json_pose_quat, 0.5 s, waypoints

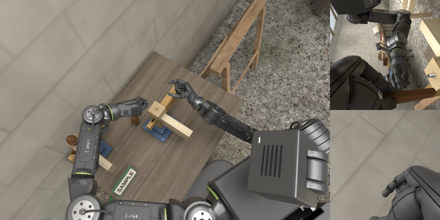R 516 28 298, 54 83 17, 83 -55 5, 23, tips 13 15 105, 13 64 105, 6 37 62, -8 33 55, -18 33 50. L 509 165 340, 46 -66 -59, 73 66 -17, 4, tips 12 -28 104, 21 -42 106, 5 -46 105, -9 -36 47, -18 -35 43. Base. Camera 142 232 1147, 33 -15 -93, -53 -85 -6
{"right": {"position": [0.516, 0.028, 0.298], "rotation": [0.346, -0.557, -0.322, -0.683], "gripper": 0.023, "thumb": [0.013, 0.015, 0.105], "index": [0.013, 0.064, 0.105], "middle": [0.006, 0.037, 0.062], "ring": [-0.008, 0.033, 0.055], "little": [-0.018, 0.033, 0.050]}, "left": {"position": [0.509, 0.165, 0.340], "rotation": [0.379, 0.329, 0.828, -0.250], "gripper": 0.004, "thumb": [0.012, -0.028, 0.104], "index": [0.021, -0.042, 0.106], "middle": [0.005, -0.046, 0.105], "ring": [-0.009, -0.036, 0.047], "little": [-0.018, -0.035, 0.043]}, "base": [0.000, 0.000, 0.000]}

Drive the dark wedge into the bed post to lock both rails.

{"right": {"rotation": [0.346, -0.557, -0.321, -0.683], "little": [-0.018, 0.033, 0.049]}, "left": {"position": [0.470, 0.178, 0.273], "rotation": [0.363, 0.486, 0.758, -0.239], "gripper": 0.000, "thumb": [0.018, -0.050, 0.095], "index": [0.018, -0.034, 0.101], "middle": [0.004, -0.038, 0.101], "ring": [-0.009, -0.035, 0.047]}}
